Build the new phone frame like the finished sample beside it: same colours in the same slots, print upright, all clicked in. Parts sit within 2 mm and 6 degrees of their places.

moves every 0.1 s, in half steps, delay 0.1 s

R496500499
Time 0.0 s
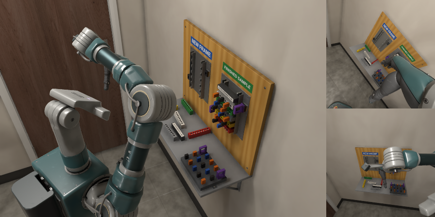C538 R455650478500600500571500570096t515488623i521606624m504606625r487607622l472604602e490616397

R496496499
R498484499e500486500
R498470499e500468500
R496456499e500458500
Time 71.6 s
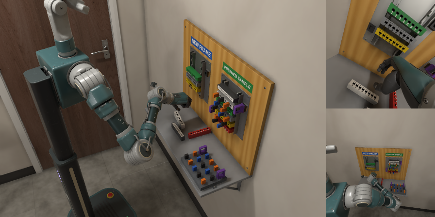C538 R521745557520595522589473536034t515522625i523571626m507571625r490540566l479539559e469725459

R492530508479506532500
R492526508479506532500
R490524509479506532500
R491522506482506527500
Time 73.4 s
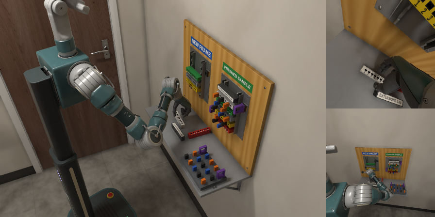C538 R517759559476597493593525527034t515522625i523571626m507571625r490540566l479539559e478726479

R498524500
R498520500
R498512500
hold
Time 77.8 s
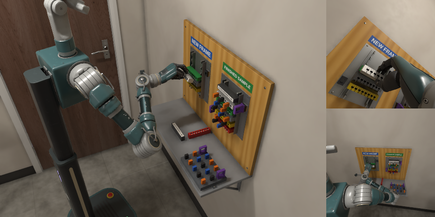C538 R523696565583545534542411515015t515532624i524562626m506563625r490543556l478542551e477722465

R517478510512498464500
R517488510509498469500
R514494509509498475500
R510498508506498482500
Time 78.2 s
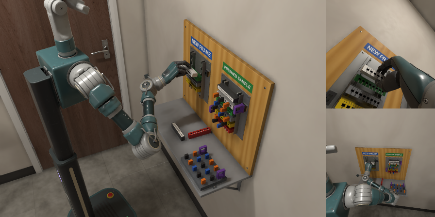C538 R527692567590525537523403509015t515532624i524562626m506563625r490543556l478542551e476723465

R506500507503498487500
R503498503502500491500
R502498501t502511497i498492497
hold
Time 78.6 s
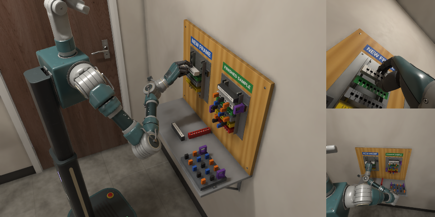C538 R529692568591516538515401507015t515532624i524562626m506563625r490543556l478542551e476723465

hold
hold
hold
hold
R500500500504498493500
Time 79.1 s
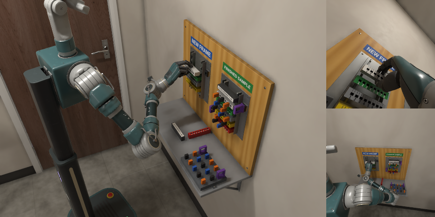C538 R529692568591516538515401506015t516532624i523562625m506562625r490543556l478542551e476723465

R502502501507498488500
R503504503505498488500
R503500505
R503498505501500498500
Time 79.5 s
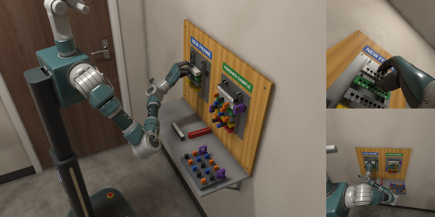C538 R530692568591509540508400503015t516532624i523562625m506562625r490543556l478542551e476723466

R503498503
R503498503
R505498503e508492500
R505500503
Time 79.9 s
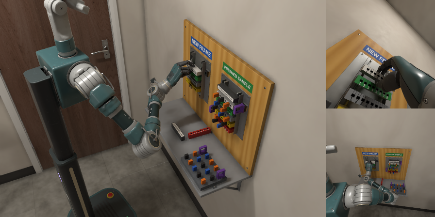C538 R532692569591508540508400502015t516532624i523562625m506562625r490543556l478542551e476723467

R503500503
hold
hold
R500500502
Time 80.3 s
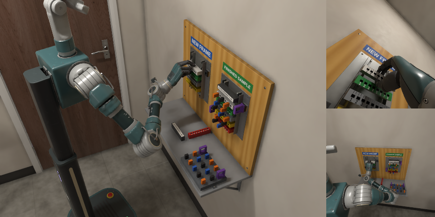C538 R532692569591508540508400503015t515532624i523562625m506562625r490543556l478542551e477722467

hold
Rt501516496i499490497m500493497l501499501
R502500501t503530487i498483493m500485492r500500501
Rt506545475i496475488m499478487
R502500501t507546473i496474488m499478488
Rr500500499
